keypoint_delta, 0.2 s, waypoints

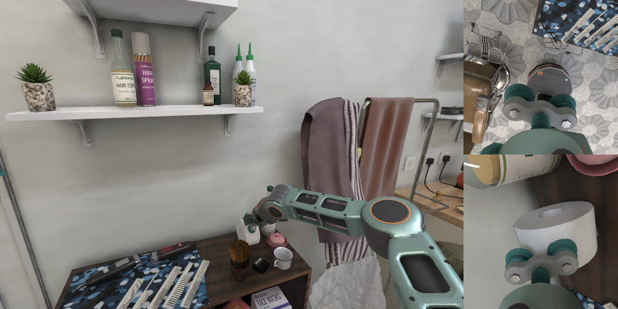R 72 492 705, -25 71 66, 23 71 -67, 0. L -404 127 298, 0 100 0, 94 0 34, 40. Camera 1497, 0 29 96, 100 0 0

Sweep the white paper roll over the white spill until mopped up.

R493503515500496503500496504 L500500501
